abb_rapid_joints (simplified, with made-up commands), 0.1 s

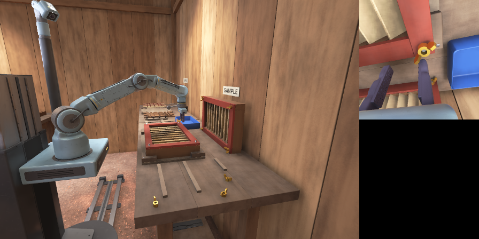R joints -32 61 -13 49 -12 84 -3, 674 318 106, 0 0 -100, 0 100 0, 44. Torso joints 498. Base. Camera 403 -864 391, 21 95 -23, 98 -21 0
MoveAbsJ [-32.2,61.3,-13.1,49.1,-11.7,83.7,-2.7], v10, fine, tool0;
g_MoveTo 44.0;
Set_torso [497.8];
Set_base [0.0,0.0,0.0];

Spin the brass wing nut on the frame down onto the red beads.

MoveAbsJ [-32.0,57.6,-12.2,57.3,-10.7,78.1,-4.6], v400, fine, tool0;
Set_base [0.1,-0.1,0.0];
